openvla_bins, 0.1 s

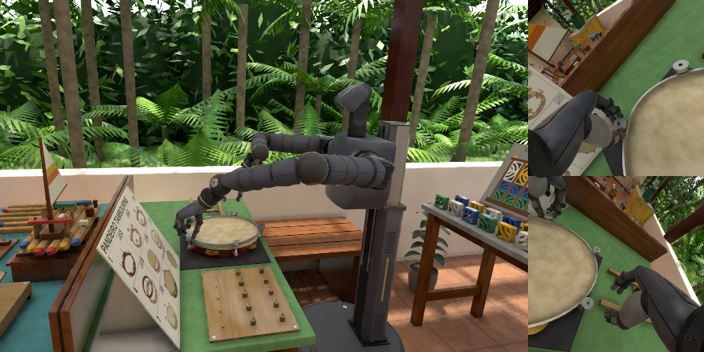R -136 91 1445, -9 96 27, -99 -7 -8, 38, tips 15 20 124, 24 73 126, 6 73 126, -10 41 64, -21 39 58. L -257 200 1195, -9 96 26, 99 11 -7, 15, tips 15 -31 124, 24 -61 125, 6 -60 125, -10 -40 60, -21 -40 54. Base. Camera 581, 4 -96 -26

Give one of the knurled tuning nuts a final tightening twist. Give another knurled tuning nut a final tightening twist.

125 126 135 129 107 121 101 128 128 128 128 128 128 128 128 128 128 128 128 128 128 128 128 128 128 128 128 128 2 128 128 128 128 128 128 128 128 128 128 128 128 128 128 128 128 128 128
